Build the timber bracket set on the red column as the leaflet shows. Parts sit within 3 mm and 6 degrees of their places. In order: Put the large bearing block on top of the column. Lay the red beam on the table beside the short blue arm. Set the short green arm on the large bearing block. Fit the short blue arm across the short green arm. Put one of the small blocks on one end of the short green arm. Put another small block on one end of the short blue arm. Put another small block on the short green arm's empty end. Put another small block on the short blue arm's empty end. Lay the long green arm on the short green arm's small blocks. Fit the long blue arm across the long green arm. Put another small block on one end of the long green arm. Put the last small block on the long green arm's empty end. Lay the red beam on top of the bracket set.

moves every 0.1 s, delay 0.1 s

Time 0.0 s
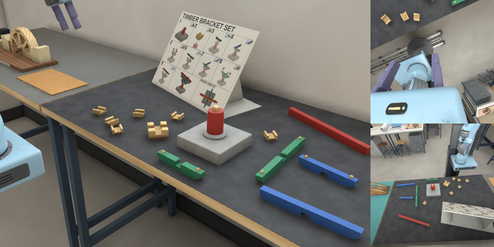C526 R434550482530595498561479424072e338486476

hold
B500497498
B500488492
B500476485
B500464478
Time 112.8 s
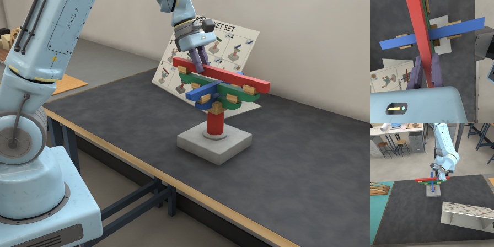C526 R511579486535587466432499427017e460495439

hold
hold
R500501500500500501512
hold
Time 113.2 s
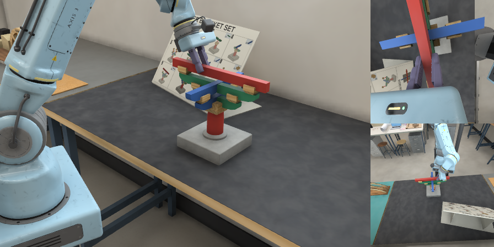C526 R511579486535587466432499427017e460495439

hold
hold
R500499500
R499496499
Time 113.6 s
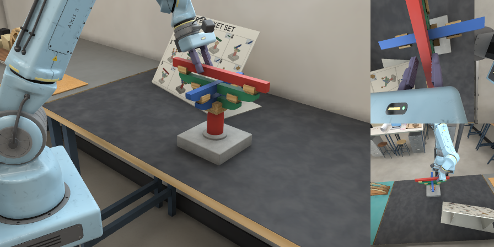C526 R511579486535587466432498427029e460496439

R498490498
R498481498
R497473497
R490471492
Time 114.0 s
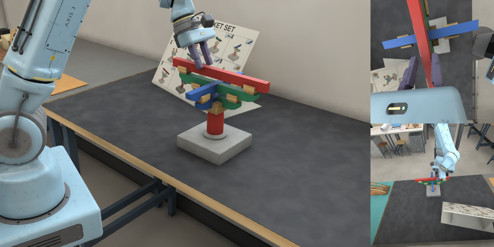C526 R510573486535587466432499427029e455493437

R482473487
R480482486e475489486
R482489487e483492485
R484492487e489494483
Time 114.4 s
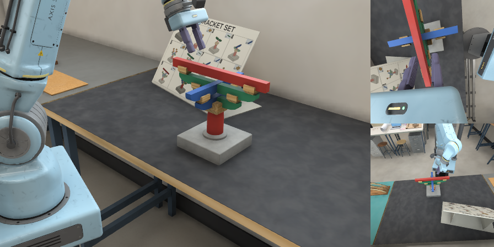C526 R503563480535587466432499426029e445488431

R483493487e493496481
R483495487e496497480
R483497487e499498479
R483498487e503500478
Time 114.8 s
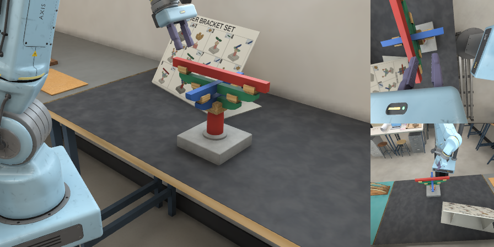C526 R495560475535587466432499426029e443486422

R483498488e508502477
R485498489e514505477
R490498493e514505483
R495499496e508503492
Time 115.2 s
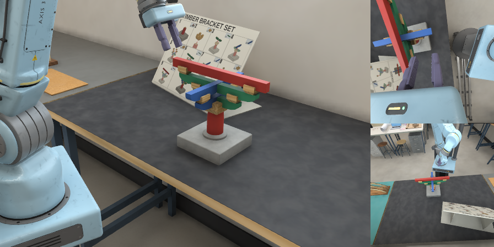C526 R489559470535587467432499426029e447488413

Re503501499
hold
hold
hold
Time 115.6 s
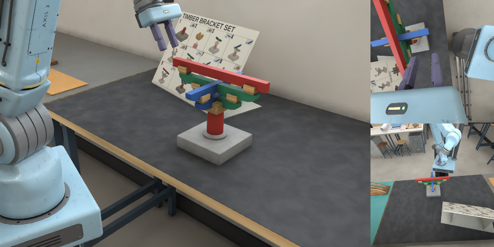C526 R488559469535587467432499426029e448488412

hold
hold
hold
hold
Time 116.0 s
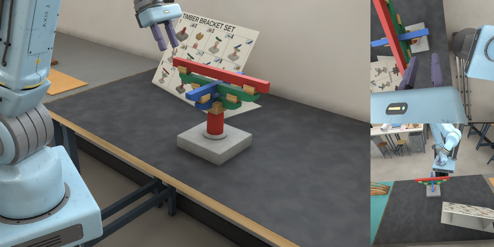C526 R488559469535588467432499426029e448488412

hold
hold
hold
hold
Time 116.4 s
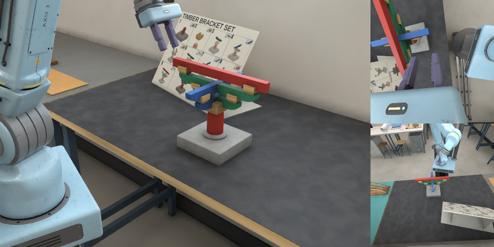C526 R488559469535588467432499426029e448488412

done
